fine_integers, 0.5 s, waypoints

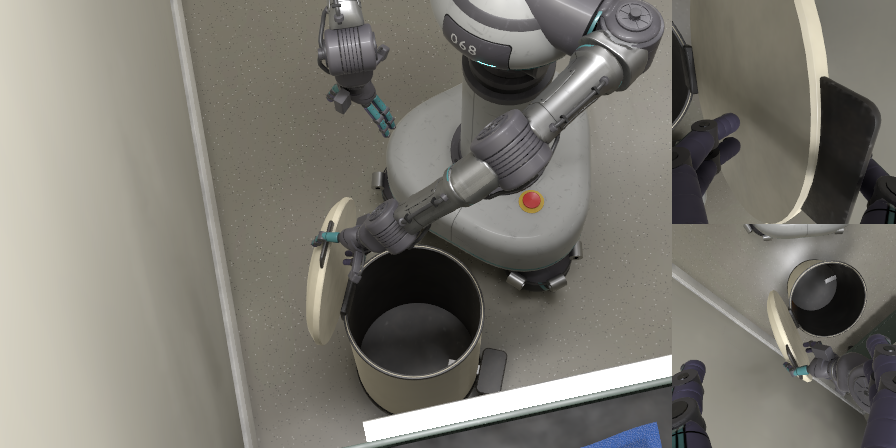R 291 -86 809, 0 0 -100, 0 100 0, 83, tips 0 -50 96, 8 49 97, -8 49 97. L 425 -67 581, 23 -54 -81, 26 -76 59, 49, tips 0 31 96, 8 -29 97, -8 -29 97. Camera 863 407 2223, -27 -28 -92, -55 83 -9
29129,-8570,80902,31,-31414,-9,8320,0,-4984,9609,760,4899,9687,-760,4899,9687,42500,-6662,58135,24824,4304,1854,4901,0,3125,9641,760,-2907,9705,-760,-2906,9706

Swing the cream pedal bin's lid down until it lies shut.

29125,-8547,80903,32,-31417,-2,8320,0,-4982,9610,760,4898,9688,-760,4898,9687,39196,3063,57674,23829,4829,5735,4482,0,2890,9566,760,-2753,9733,-760,-2753,9733
